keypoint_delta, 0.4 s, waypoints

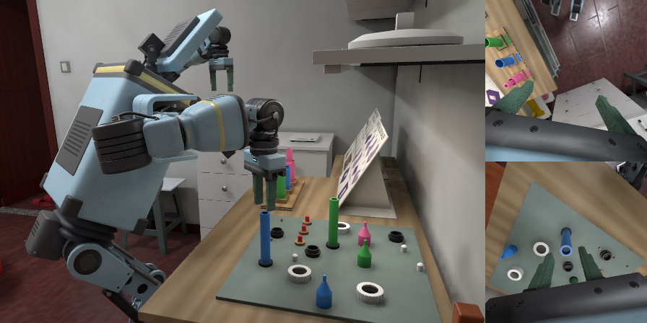R 43 305 826, 0 100 0, -48 0 88, 43. L -88 74 1560, 0 100 0, -60 0 80, 110. Base. Camera 476, -1 24 97, 100 3 0

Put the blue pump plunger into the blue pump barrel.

R501549500502500497498500505 L500500500 B500500500
